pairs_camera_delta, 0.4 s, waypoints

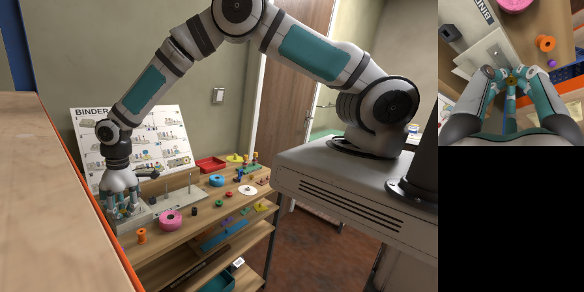R -291 197 606, -6 95 31, -66 20 -73, 17, tips 0 -16 146, 16 -5 146, 11 13 146, -10 14 146, -15 -5 147. Base. Camera 458, 7 -95 -31

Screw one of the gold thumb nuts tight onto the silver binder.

position x=+0 y=+0 z=-1 rotation rx=-2.3 ry=+32.4 rz=+10.9 grip=-15 thumb thumb_x=+0 thumb_y=+13 thumb_z=-7 index index_x=-18 index_y=+7 index_z=-10 middle middle_x=-12 middle_y=-13 middle_z=-10 ring ring_x=+10 ring_y=-14 ring_z=-10 little little_x=+18 little_y=+4 little_z=-11 | base forward=+0 left=+0 turn_left=+0.0
